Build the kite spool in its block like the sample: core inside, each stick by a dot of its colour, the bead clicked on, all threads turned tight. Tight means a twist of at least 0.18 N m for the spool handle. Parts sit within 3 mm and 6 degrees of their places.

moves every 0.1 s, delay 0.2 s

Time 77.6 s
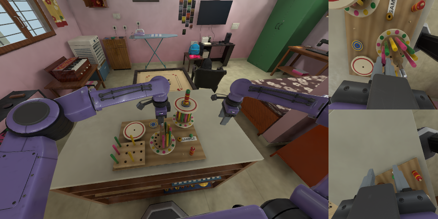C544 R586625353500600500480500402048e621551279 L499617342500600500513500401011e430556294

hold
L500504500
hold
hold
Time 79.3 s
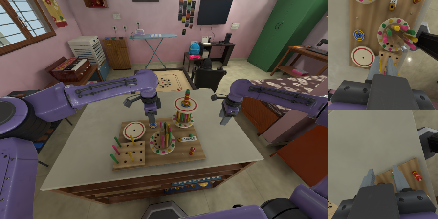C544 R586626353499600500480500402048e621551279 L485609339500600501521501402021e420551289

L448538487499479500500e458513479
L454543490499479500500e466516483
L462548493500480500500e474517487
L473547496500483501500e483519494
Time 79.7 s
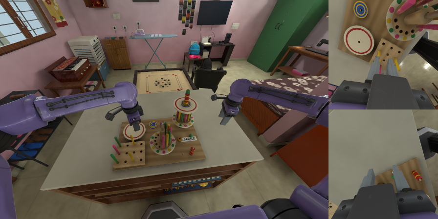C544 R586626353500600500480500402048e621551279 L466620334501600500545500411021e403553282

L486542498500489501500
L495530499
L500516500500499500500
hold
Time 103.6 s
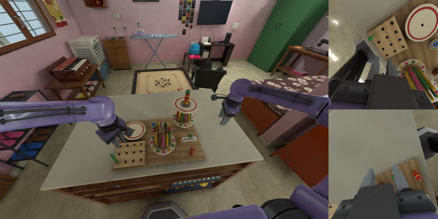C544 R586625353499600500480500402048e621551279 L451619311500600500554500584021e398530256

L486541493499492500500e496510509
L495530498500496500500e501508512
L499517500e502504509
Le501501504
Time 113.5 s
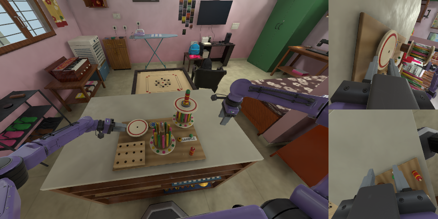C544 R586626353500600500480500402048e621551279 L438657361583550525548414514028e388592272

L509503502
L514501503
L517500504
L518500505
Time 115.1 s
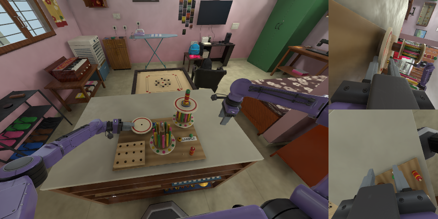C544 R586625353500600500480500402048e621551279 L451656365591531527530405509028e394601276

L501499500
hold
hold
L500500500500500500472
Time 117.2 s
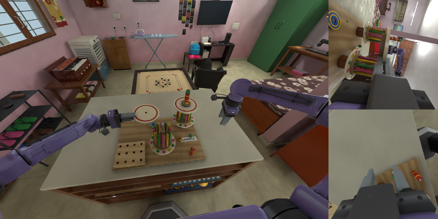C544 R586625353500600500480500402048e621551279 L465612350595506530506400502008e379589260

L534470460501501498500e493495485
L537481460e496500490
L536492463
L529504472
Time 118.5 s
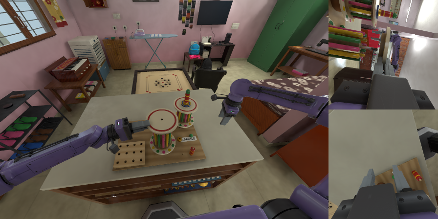C544 R586625353500600500480500402048e621551279 L487599326596500530500400500008e375589252

L500507500
L500509500
L500511500
L500517500
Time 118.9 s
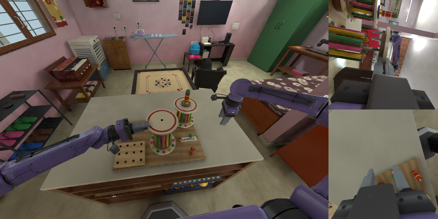C544 R586625353500600500480500402048e621551279 L487601326596500530500400500008e375589252

L500523500
L500528500
L500528499
L500522500
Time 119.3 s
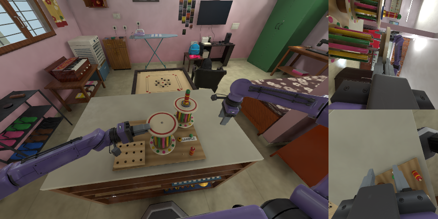C544 R586625353500600500480500402048e621551279 L487607326596500530500400500008e376592252

L500513500
L500505500
hold
hold
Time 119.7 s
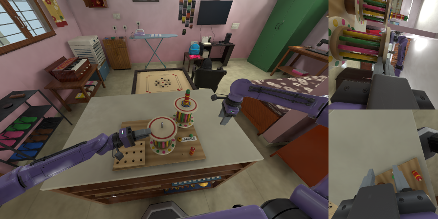C544 R586625353500600500480500402048e621551279 L487615326596500530500400500008e377596252

R500500500500500500528 L500500500500500500516
hold
hold
hold
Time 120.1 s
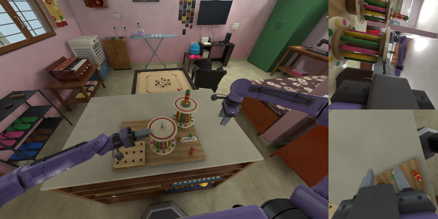C544 R586625353500600500480500402066e621551279 L487615326596500530500400500019e377596252

R498498500 L498500499
R489488499 L486500496
R477475499500500501500 L473502493
R463463499501500502500 L461510495500500501500
R453456500501500503500e481476506 L458520500499500502500
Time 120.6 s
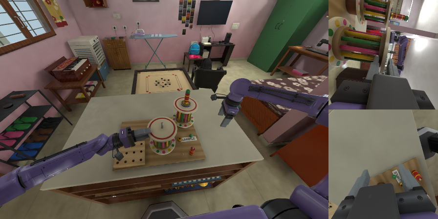C544 R585625353500600500480500402076e621550279 L486615326596500530500400500024e376596251

R447456501501500503500e477475509 L463537506499500504500
R444459503500500503500e473476511 L474551508498500505500
R442464504500500503500 L492560505498500507500
R439468504500500503500e460471512 L509560500498500507500
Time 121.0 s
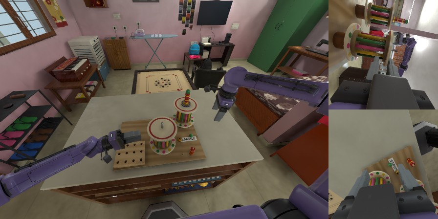C544 R571611353497600501480501402076e615542282 L473621326595502530502400501024e374593245

R436474505501500504500e452469511 L527552496498500507500
R434481506501500504500e444469510 L538541497498500505500
R433492509501500504500e438473511 L539526501499499504500
R433502513501500504500e434480512 L533513505
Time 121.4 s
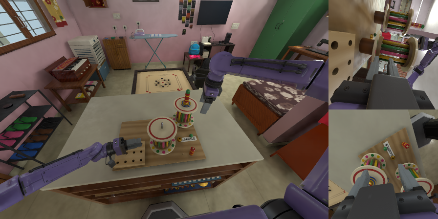C544 R550599354494600501480500402076e601532285 L473642326595510529510401503024e376599249

R435514516e436490516 L520505506
R438523517501500504500e439501518 L509501503
R442532518
R447539518501500504500
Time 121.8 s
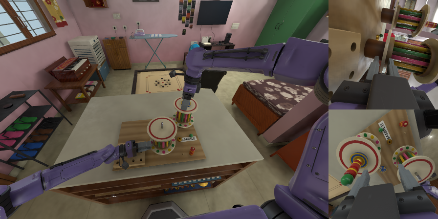C544 R526598358490599502480500402076e578524290 L486649327594514530513401504024e381605256

R452545519502500504500
R456550519502500504500
R461554519502500503500
R464556518501500503500 L500500500
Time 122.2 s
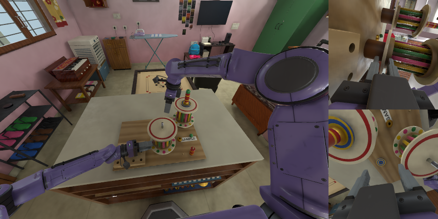C544 R506610364486599502480499402076e561530298 L486649327594514530513401504024e382605256

R468559517
R471561516e474550520
R476563514e475553517
R480562512e478554513
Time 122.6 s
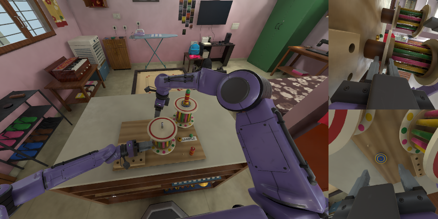C544 R493629370483599503480499402076e549544306 L486649327594514530513401504024e381605256

R486557509e481549508
R490547506e486541505
R496530504
hold
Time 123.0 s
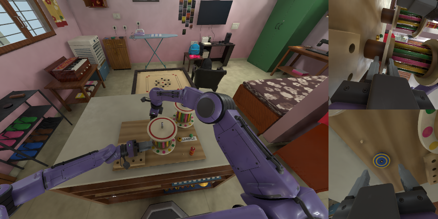C544 R484651373483598502480499402076e540562311 L486648327594514530513401504024e381605256

hold
hold
hold
hold
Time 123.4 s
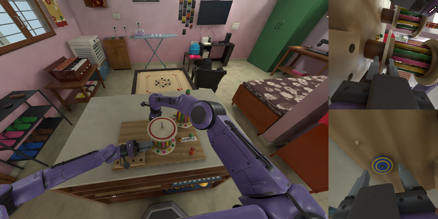C544 R483658374482598503480500402076e538569312 L486649327594514530513401504024e381605256

hold
hold
R501500500
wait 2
R499510501
R498519501
R498521501
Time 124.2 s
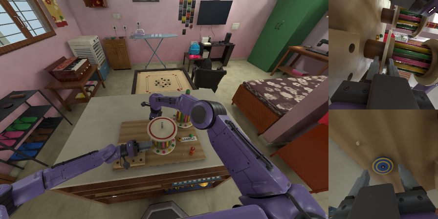C544 R483658375483598503480500402076e539569312 L486649327594514530513401504024e381605256

R498513501
hold
hold
hold
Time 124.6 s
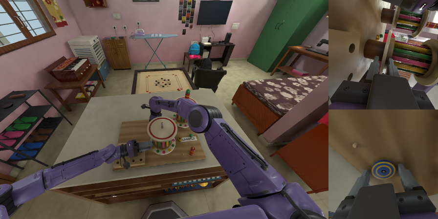C544 R483664375483598503480500402076e537574312 L486649327594514530513401504024e381605256

hold
R500500501500500500460
R500500500500500500460
R500500500500500500460
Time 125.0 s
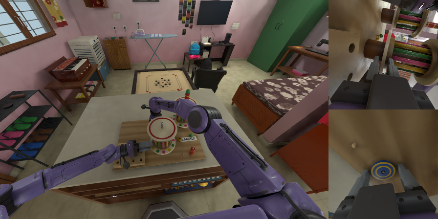C544 R482664375483598503480500402076e537575312 L486649327594514530513401504024e381605256

R500500500500500500490
R500497500500500500490
R499483498500500500490
R497465496
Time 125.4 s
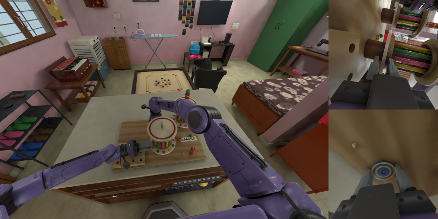C544 R482664375483598503480500402059e537575312 L486649327594514530513401504024e381605256

R493449490
R490441483
R488438477e505449487
R488438474e506450484
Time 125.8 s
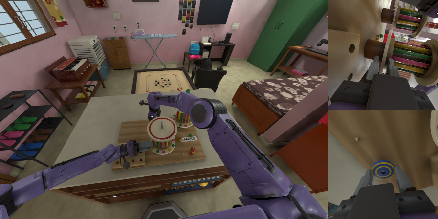C544 R481652373482598504480500402059e538566311 L486649327594514530513401504024e381605256

R490439470e508452481
R493441467e509453478
R498443463499498499500e511453474
R503444461499496499500e511452469
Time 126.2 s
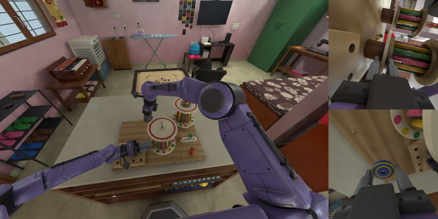C544 R477631364482598504480501402059e540548306 L486649327594514530513401504024e381605256

R510447458499489500500e517454468
R517451456499483500500e527459470
R527458456499478500500e539465474
R536465457499478499500e547471476
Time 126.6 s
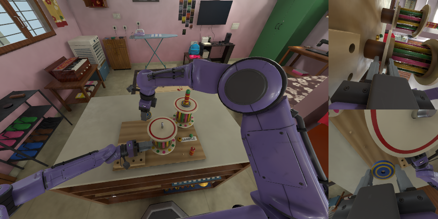C544 R479612350483598503487501401059e544531295 L486649327594514530513401504024e382605256

R544476462499482499500
R547487468499488500500
R539500479
R527509488
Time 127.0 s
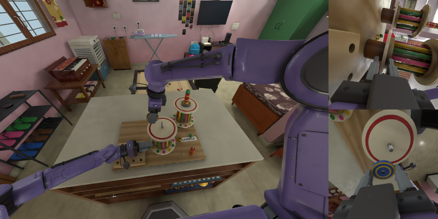C544 R491600336483598499511501401059e559520286 L486649327594514530513401504024e381605256

R514510495499499499500
hold
hold
hold
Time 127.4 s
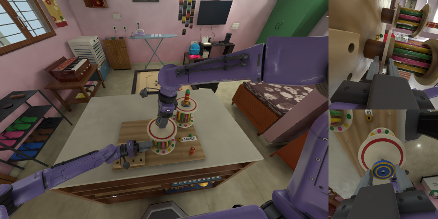C544 R500602332483598498515500401059e568517282 L486649327594514530513401504024e381605256

hold
R500502500
R500504501
R500506501
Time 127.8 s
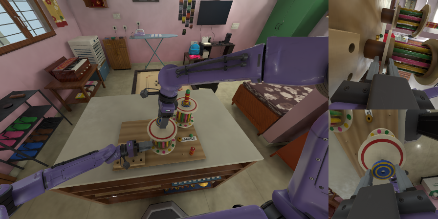C544 R500602332483599497515500401059e569517282 L486649327594514530513401504024e381605256

R500507500
R501509500
R501512499
R500519500
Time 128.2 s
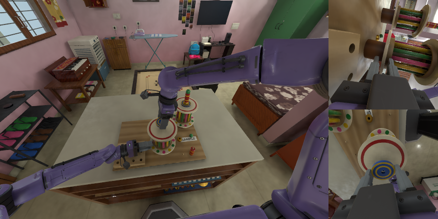C544 R500604332483599497515500401059e568517283 L486649327594514530513401504024e381605256

R500524500e497506510
R500522500
R500514500
R500506500
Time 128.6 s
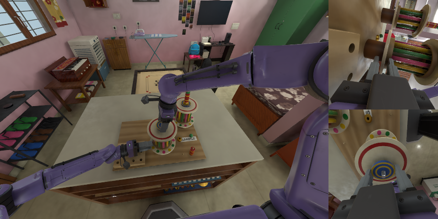C544 R500611332483599497515500401059e567519285 L486649327594514530513401504024e381605256

R500502500
hold
hold
R500501500500500500511
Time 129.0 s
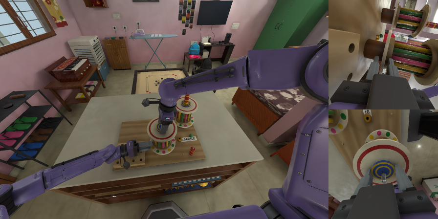C544 R500614332483598497515500401059e567520287 L486649327594514530513401504024e381605256

hold
hold
hold
R501499500
